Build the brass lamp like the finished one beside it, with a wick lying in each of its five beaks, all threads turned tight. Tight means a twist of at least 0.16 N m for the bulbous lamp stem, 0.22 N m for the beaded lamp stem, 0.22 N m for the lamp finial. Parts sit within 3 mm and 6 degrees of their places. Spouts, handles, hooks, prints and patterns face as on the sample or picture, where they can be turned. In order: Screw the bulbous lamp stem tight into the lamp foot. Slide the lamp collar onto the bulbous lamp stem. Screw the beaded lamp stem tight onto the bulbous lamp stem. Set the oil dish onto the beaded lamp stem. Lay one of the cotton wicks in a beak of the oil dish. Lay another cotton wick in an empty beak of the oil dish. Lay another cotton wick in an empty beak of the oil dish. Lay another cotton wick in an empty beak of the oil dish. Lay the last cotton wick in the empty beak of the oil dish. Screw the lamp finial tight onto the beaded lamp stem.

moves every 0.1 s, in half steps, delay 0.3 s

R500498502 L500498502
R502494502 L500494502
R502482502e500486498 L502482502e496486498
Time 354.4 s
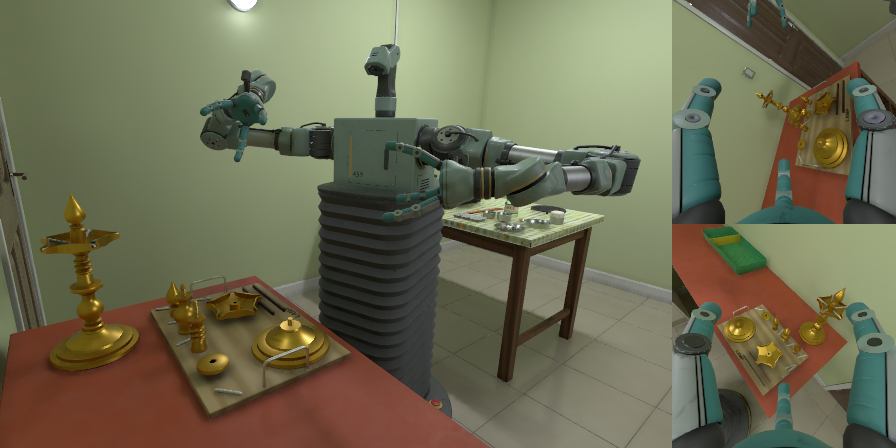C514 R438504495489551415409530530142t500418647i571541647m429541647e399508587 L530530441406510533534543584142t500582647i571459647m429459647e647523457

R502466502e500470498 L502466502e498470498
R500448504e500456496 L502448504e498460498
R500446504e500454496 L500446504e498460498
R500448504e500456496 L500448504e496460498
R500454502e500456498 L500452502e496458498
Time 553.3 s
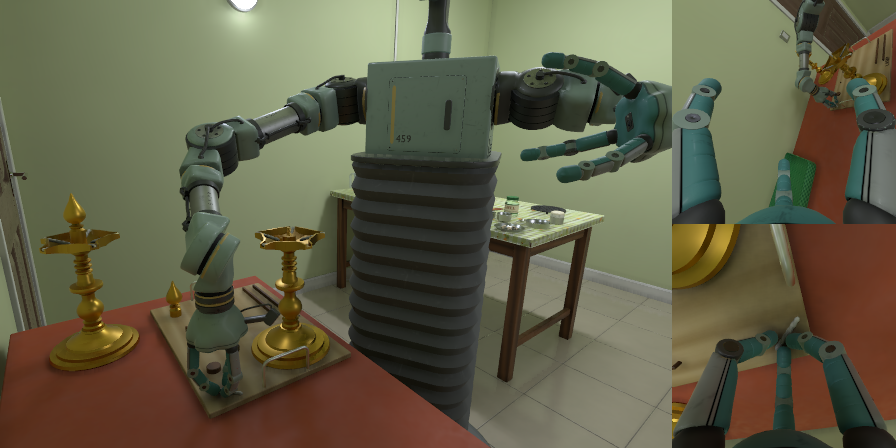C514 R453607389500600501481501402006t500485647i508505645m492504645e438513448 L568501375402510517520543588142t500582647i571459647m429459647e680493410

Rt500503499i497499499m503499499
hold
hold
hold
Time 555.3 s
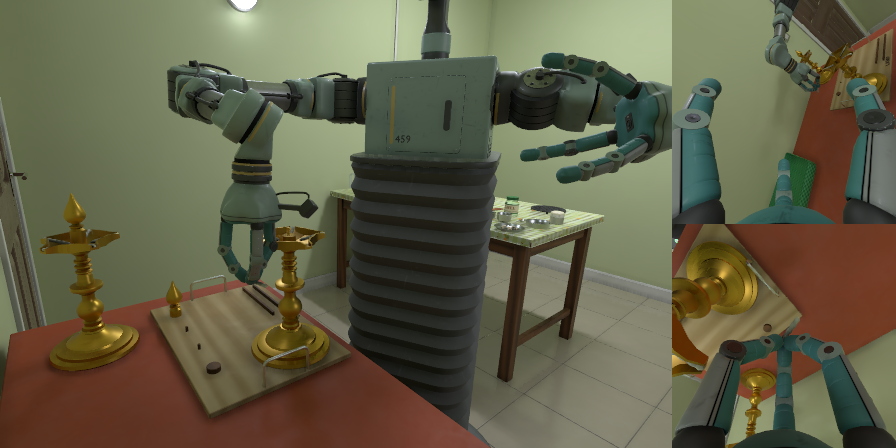C514 R470551398493600495436491423001t500490645i507504645m494504645e429482453 L568501375402510517520543588142t500582647i571459647m429459647e680493410

R551454593496524502500
R546472587498520500500
R530498565500514500500
R517514538500508500500
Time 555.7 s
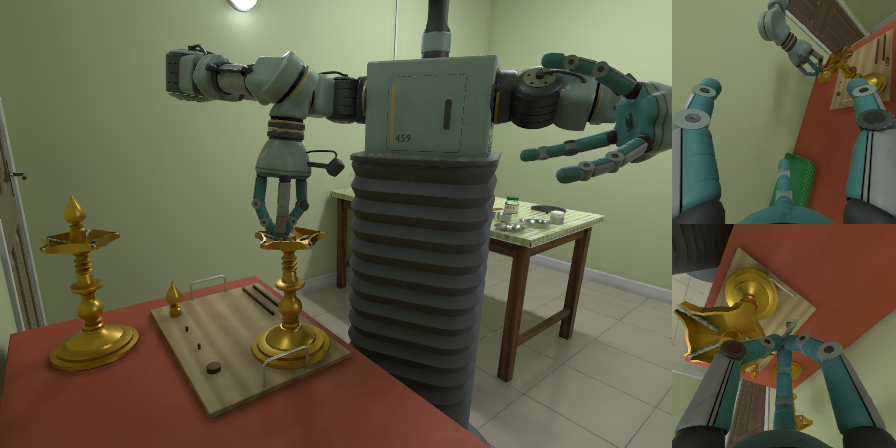C514 R479541411490599493425488435001t500490645i507504645m494504645e428476456 L568501375402510517520543588142t500582647i571459647m429459647e680493410

R506518517
hold
R500500504
hold
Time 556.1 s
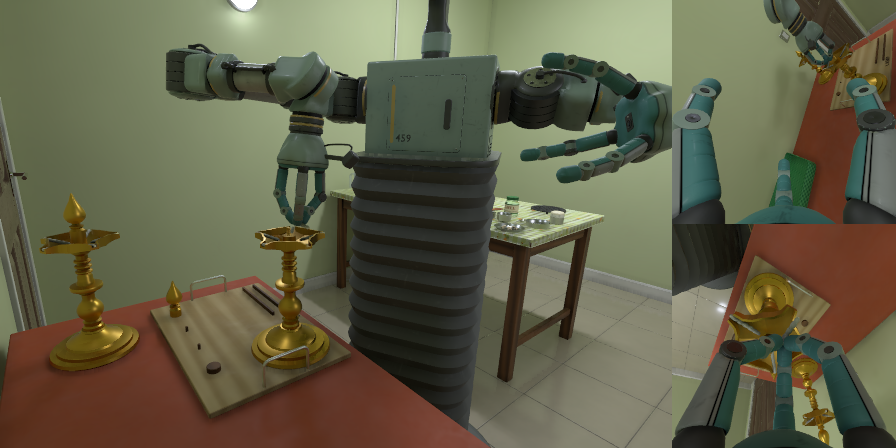C514 R484542420490599493421487440001t500490645i507504645m494504645e428477456 L568501375402510517520543588142t500582647i571459647m429459647e680493410

hold
R498512502500502498500
R496528500498504498500
R494534499
R496526502
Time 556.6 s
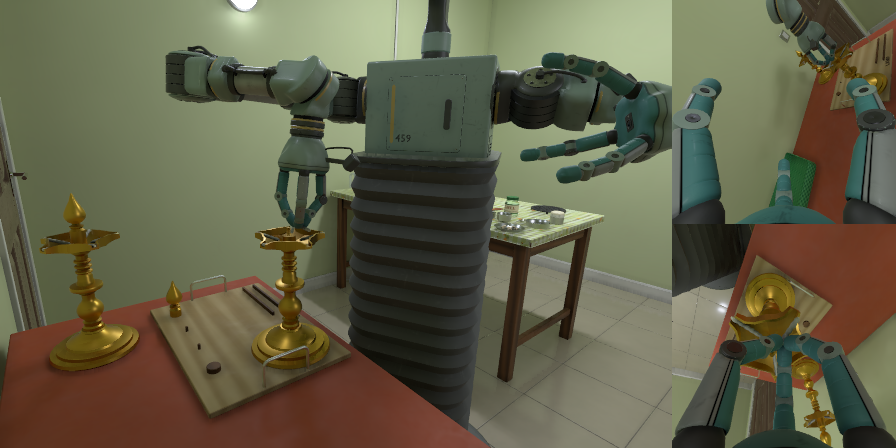C514 R484542420490599493421488440001t500490645i507504645m494504645e428478456 L568501375402510517520543588142t500582647i571459647m429459647e680493410

R498514502
hold
hold
hold
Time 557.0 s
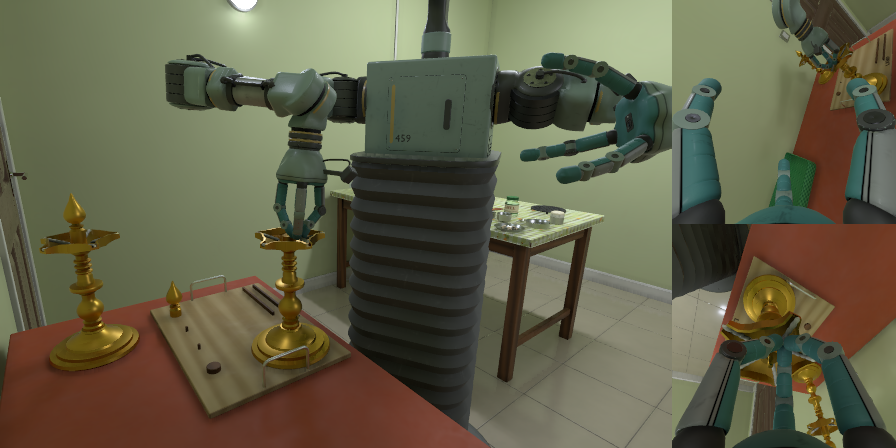C514 R483548419490599493420488442001t500490645i507504645m494504645e427481456 L568501375402510517520543588142t500582647i571459647m429459647e680493410

R498498504
Rt500493502i502501502m498501502
Rt500492502
hold
hold
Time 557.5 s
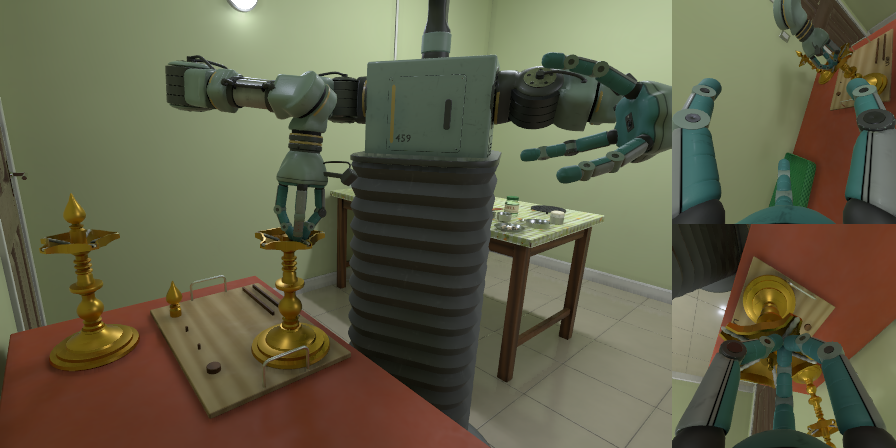C514 R483548419490599493420488442001t500490645i507504645m494504645e427482456 L568501375402510517520543588142t500582647i571459647m429459647e680493410

Rt500501500
Rt500502500
hold
hold
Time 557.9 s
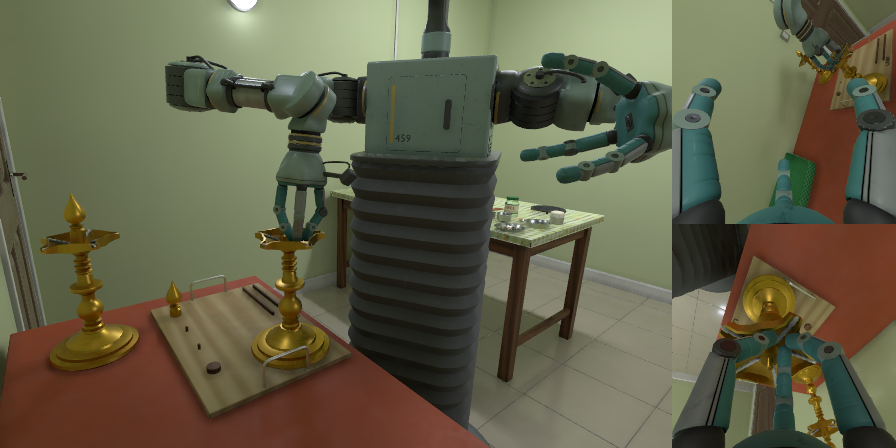C514 R483548419490599493420488442008t500483647i509505647m492505647e427482456 L568501375402510517520543588142t500582647i571459647m429459647e680493410

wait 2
R502482504
R504464504
R505436507
R507420509
R507416509
R505428509
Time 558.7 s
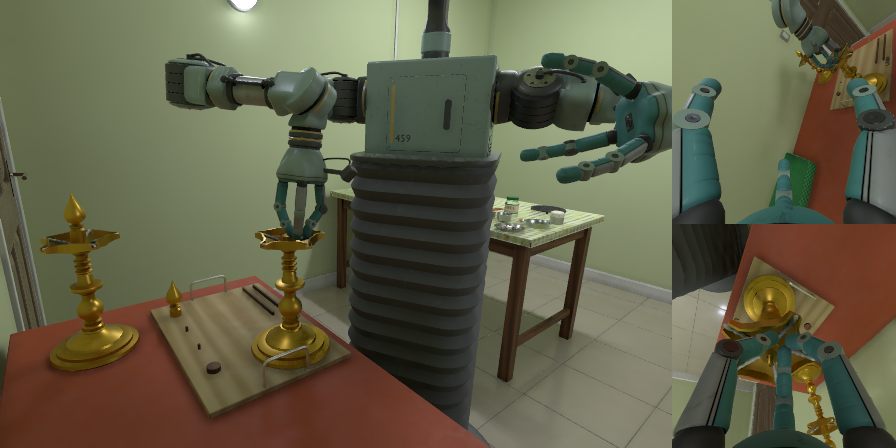C514 R484543420490599493420488442008t500484647i509505647m492505647e427478456 L568501375402510517520543588142t500582647i571459647m429459647e680493410

R503456506
R500480504
hold
R498498504
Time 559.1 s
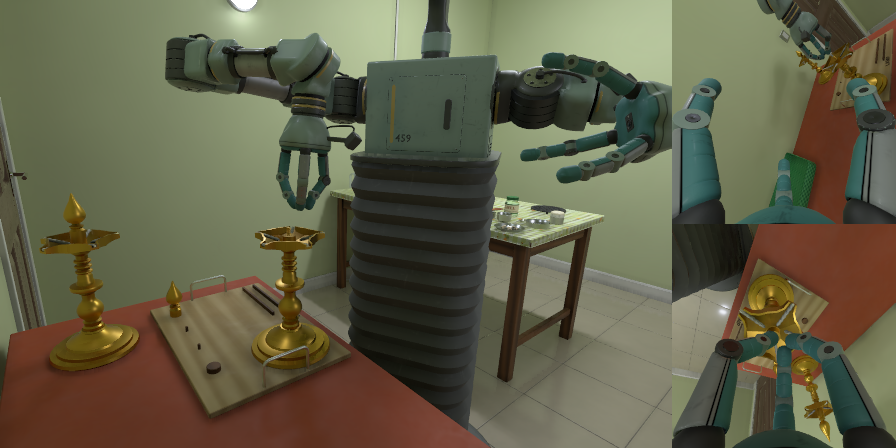C514 R485530421490599492420488442008t500484647i509505647m492505647e428469457 L568501375402510517520543588142t500582647i571459647m429459647e680493410

hold
R496498504500502500500i505503500m494503500
R478500500500508498500t500491500i513507500m487507500
R456502494500518496500t500483499i519511500m480511500
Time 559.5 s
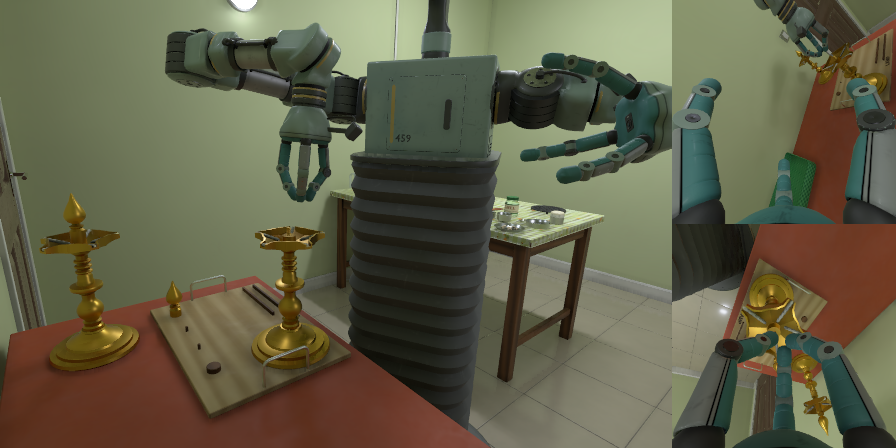C514 R485530421490599493420488442008t500484647i509505647m492505647e428469457 L568501375402510517520543588142t500582647i571459647m429459647e680493410

R436504492501528494500t500476499i523513500m477513500
R427506491503536492500t500474500i524514500m475514500
R425508491503540490500t500474500i525514500m475514500
R429510489503540490500t500474500i525514500m475514500
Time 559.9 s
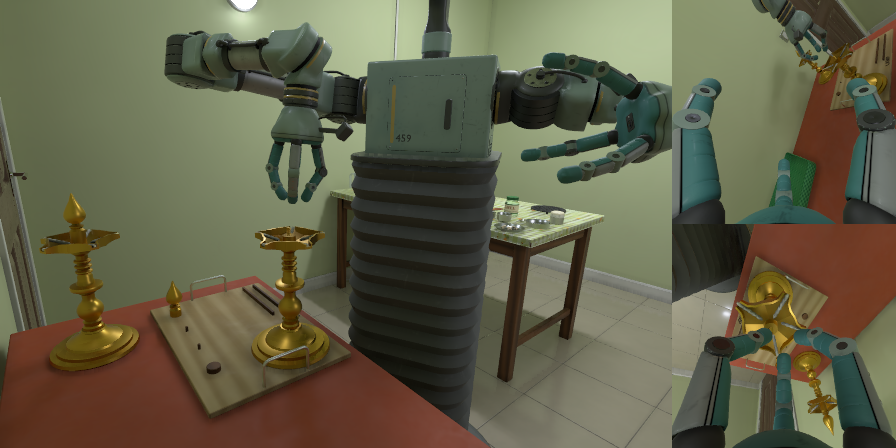C514 R479530419492599494414490450045t500468647i526515647m474515647e425470462 L568501375402510517520543588142t500582647i571459647m429459647e680493410

R431516489503540492500t500473499i525514499m475514499
R435524490505538492500t500474499i523513499m477514499
R448534493505534494500t500484500m485509499
R466540497502526496500
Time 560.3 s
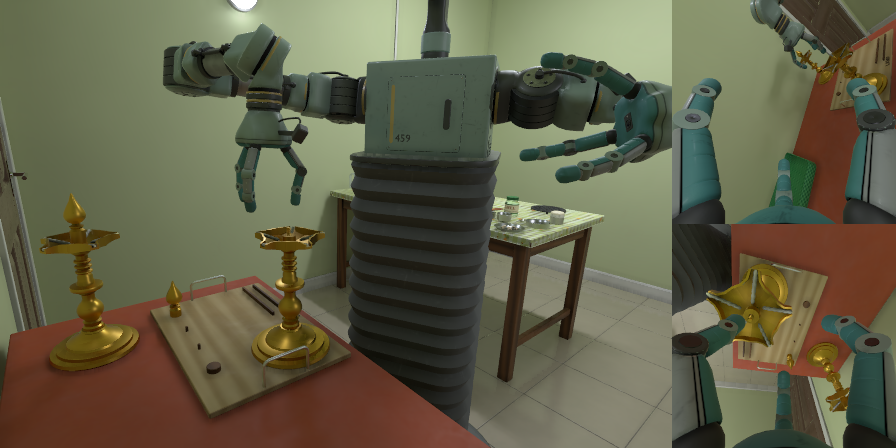C514 R466532417497600498404496473113t500435647i556532648m444532647e420474471 L568501375402510517520543588142t500582647i571459647m429459647e680493410

R484530500500514498500t500498500
hold
hold
hold
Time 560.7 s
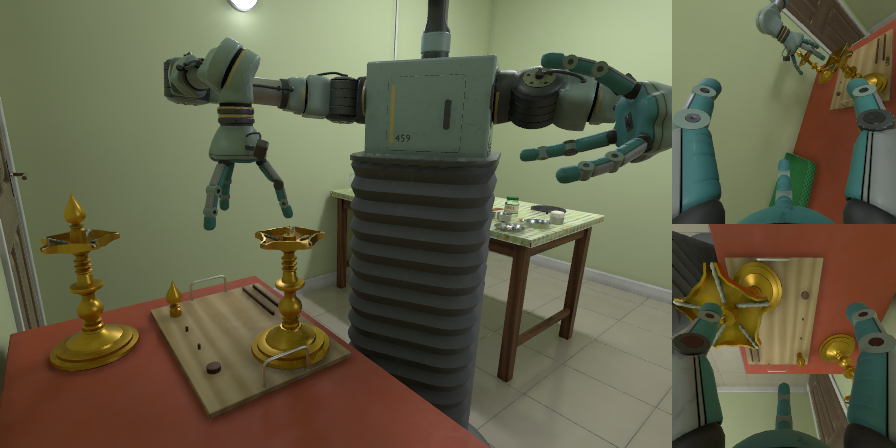C514 R458539416500600500401500490142t500418647i571541646m429541646e419479475 L568501375402510517520543588142t500582647i571459647m429459647e680493410

hold
hold
R500520502
R500542500500498500500
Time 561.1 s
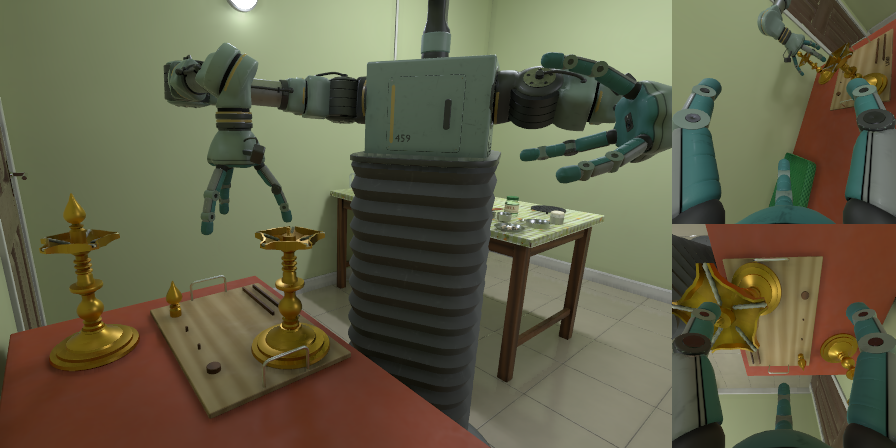C514 R458539416500600500400500490142t500417647i571541646m429541646e418479475 L568501375402510517520543588142t500582647i571459647m429459647e680493410

R500552502
R500542502
R500530502
R500522502
R500512502
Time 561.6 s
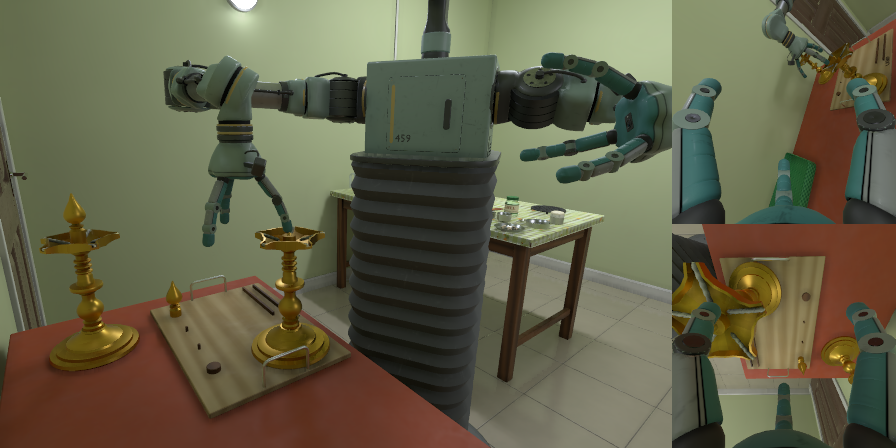C514 R458546416500600500401500489142t500417647i571541647m429541646e419483474 L568501375402510517520543588142t500582647i571459647m429459647e680493410

hold
hold
hold
R497498506
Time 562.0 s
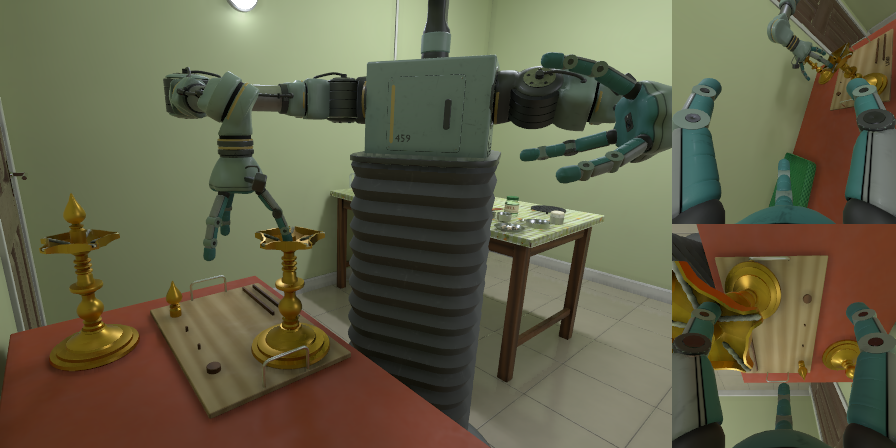C514 R458550416500600500401500489142t500417647i571541646m429541646e419485474 L568501375402510517520543588142t500582647i571459647m429459647e680493410

R495498506
R493498507
R493498507
R493498507
R493498507
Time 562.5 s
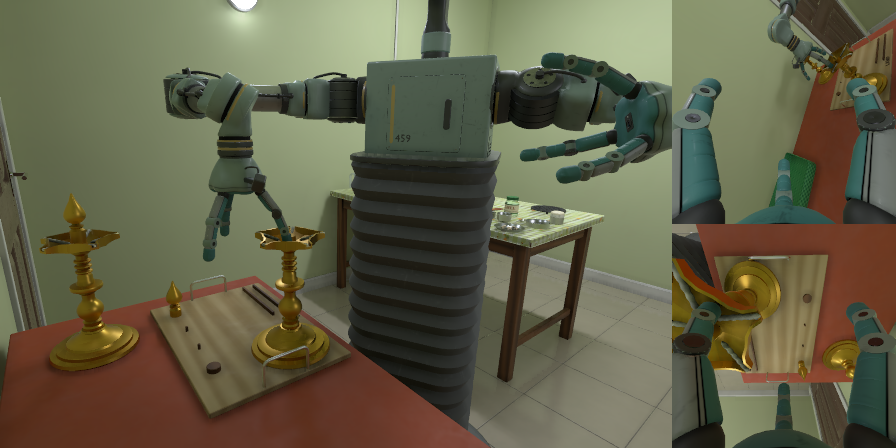C514 R458550416500600500401500489142t500417647i571541647m429541646e418485475 L568501375402510517520543588142t500582647i571459647m429459647e680493410

R493496505
R493496505
R495498506
hold
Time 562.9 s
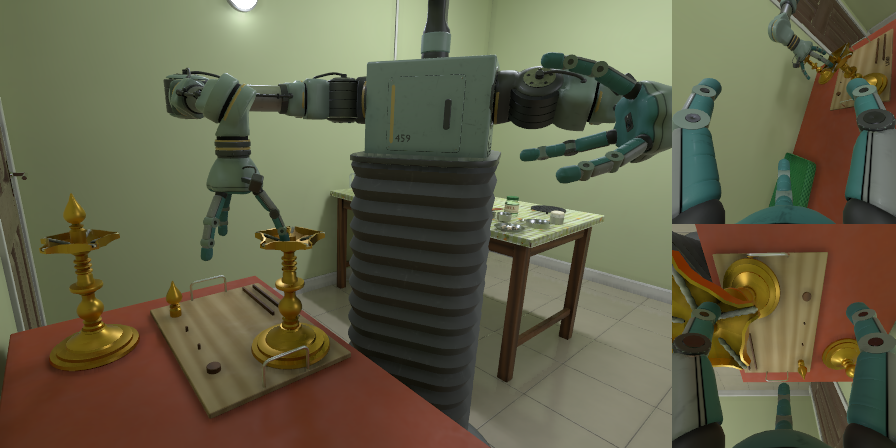C514 R456550417500600500401500489142t500417646i571541647m429541646e418485476 L568501375402510517520543588142t500582647i571459647m429459647e680493410

R502496502
hold
R502494500
hold
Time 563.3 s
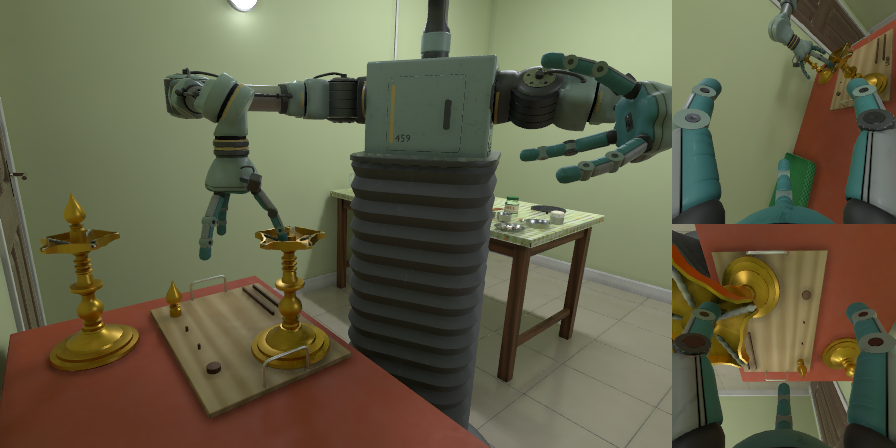C514 R456550417500600500401500489142t500417646i571541647m429541646e418485477 L568501375402510517520543588142t500582647i571459647m429459647e680493410

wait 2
R500492504
R500486504
R500472502
R500462502
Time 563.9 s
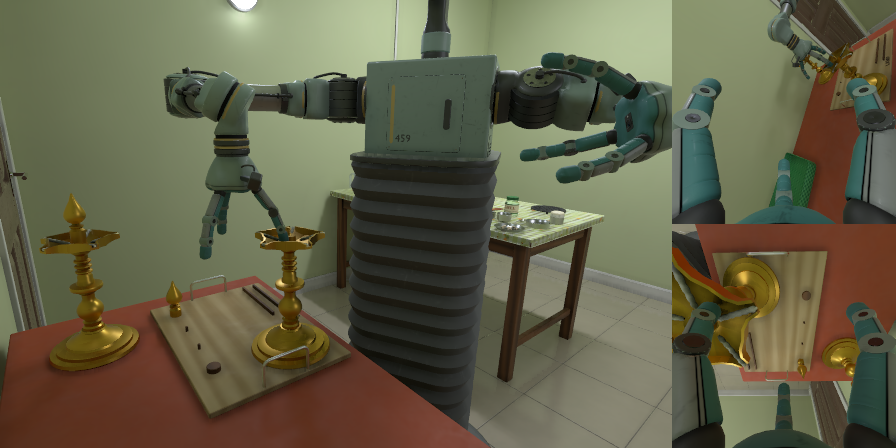C514 R456550417500600500401500489142t500417646i571541647m429541646e418485476 L568501375402510517520543588142t500582647i571459647m429459647e680493410

R500454502
R500452504
R500466502
R500482502
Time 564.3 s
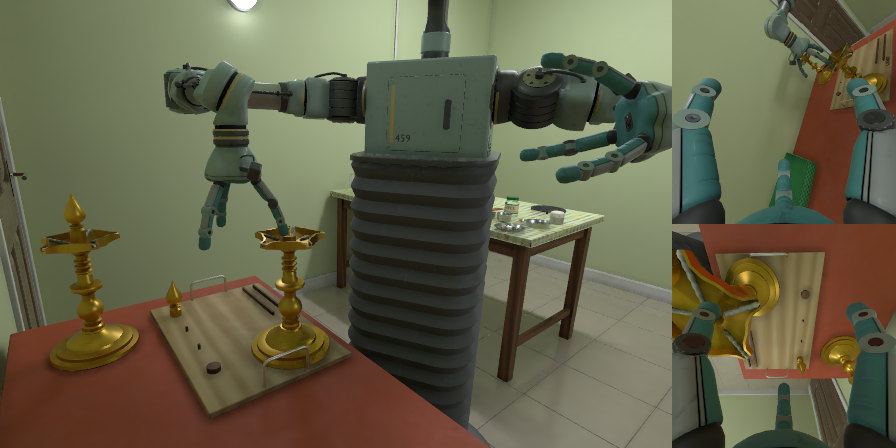C514 R456544417500600500401500489142t500417646i571541647m429541646e418482477 L568501375402510517520543588142t500582647i571459647m429459647e680493410

hold
hold
R492490519500506500500
R484482537500512500500
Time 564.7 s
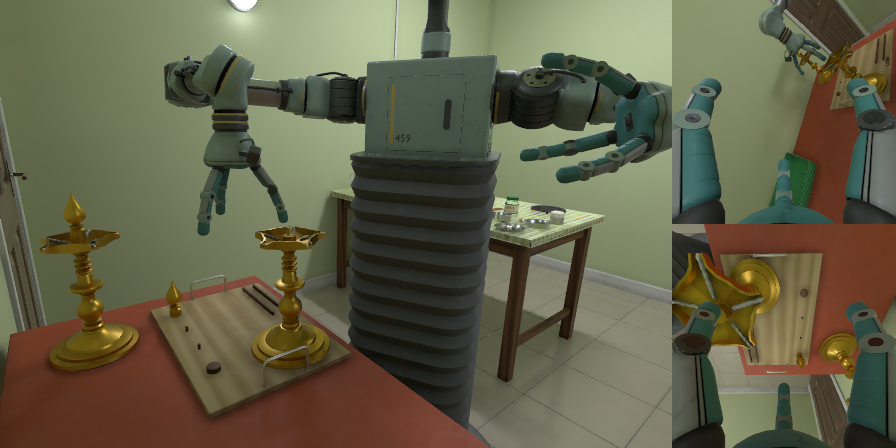C514 R456540417500600500401500489142t500417646i571541647m429541646e418479477 L568501375402510517520543588142t500582647i571459647m429459647e680493410

R475474556500522500500
R472476566500528500500
R472488564500530500500
R477506552502526500500
R485524533502518500500
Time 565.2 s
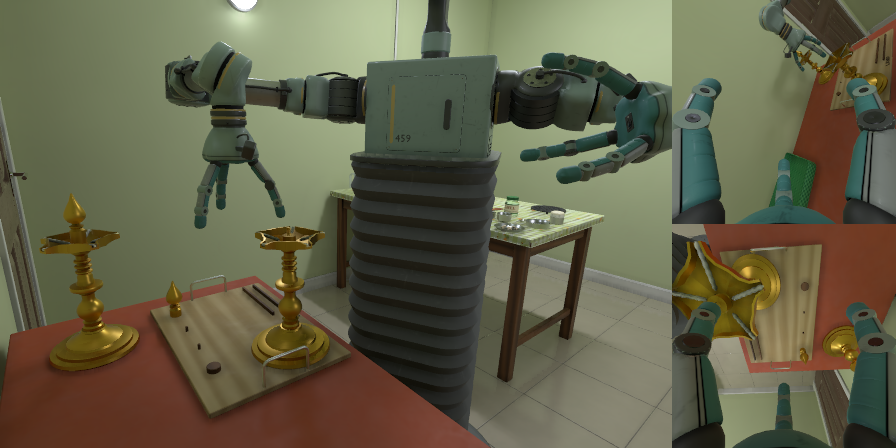C514 R453536425500600500400500501142t500417646i571541647m429541646e416478486 L568501375402510517520543588142t500582647i571459647m429459647e680493410

R492536517502512500500
R499528508
hold
R502500502
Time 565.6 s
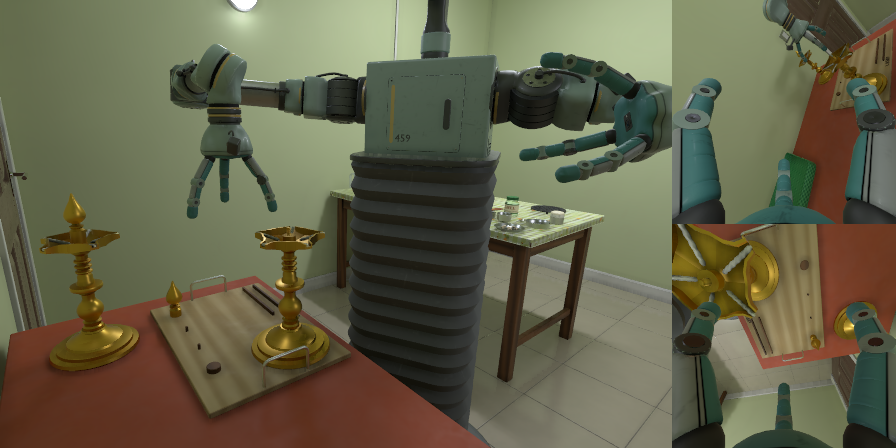C514 R450539432500600500401500513142t500417646i571541647m429541646e414481493 L568501375402510517520543588142t500582647i571459647m429459647e680493410

hold
hold
hold
R500498502
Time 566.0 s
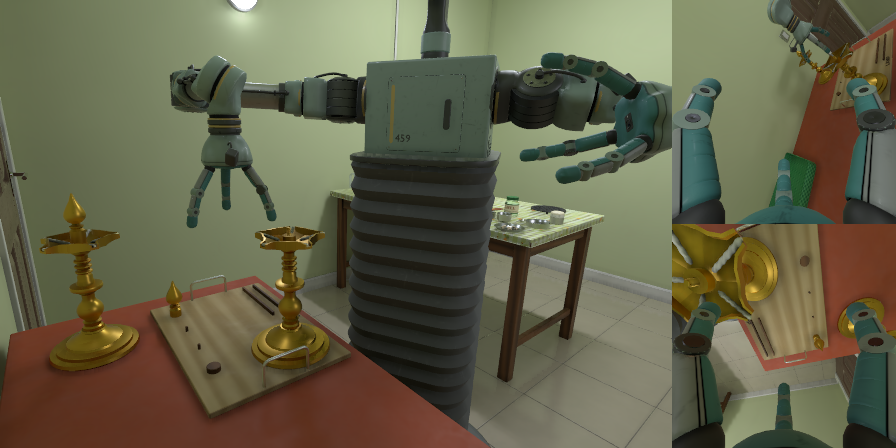C514 R449542432500600501401500515142t500417646i571541647m429541646e414482493 L568501375402510517520543588142t500582647i571459647m429459647e680493410

R510494499500498500500
R527486494498492500500
R549480489498484500500
R568476482498474500500
R572482481500470500500
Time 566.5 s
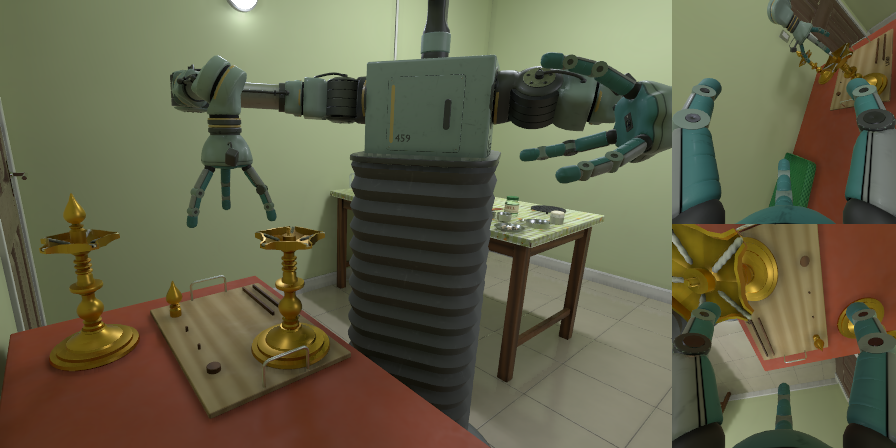C514 R451541432500600501401500514142t500417647i571541647m429541646e414481492 L568501375402510517520543588142t500582647i571459647m429459647e680493410

R566494482500472500500
R549514489500478500500
R529532495500484500500
R510534501
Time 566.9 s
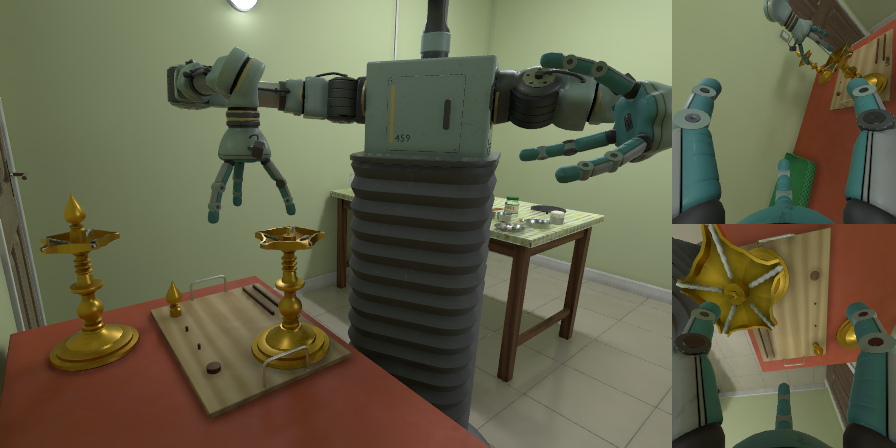C514 R462538428500600500400500499142t500417646i571541647m429541646e417479481 L568501375402510517520543588142t500582647i571459647m429459647e680493410

R502520502498496498500
R500506504
hold
hold
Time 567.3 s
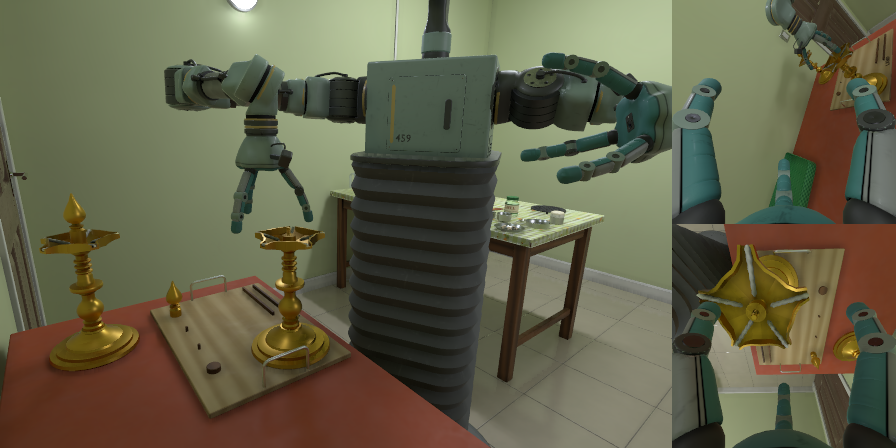C514 R467543427500600500401500489142t500417647i571541647m429541646e418482477 L568501375402510517520543588142t500582647i571459647m429459647e680493410

hold
R500508502
R498520502
R498524504
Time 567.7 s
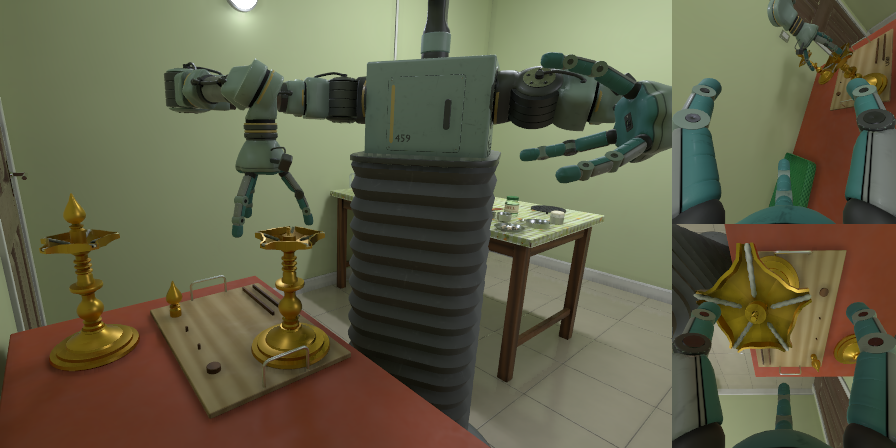C514 R467544427500600500401500489142t500417647i571541647m429541646e417482478 L568501375402510517520543588142t500582647i571459647m429459647e680493410

R498518504
R500512504
R502510502
R502506502
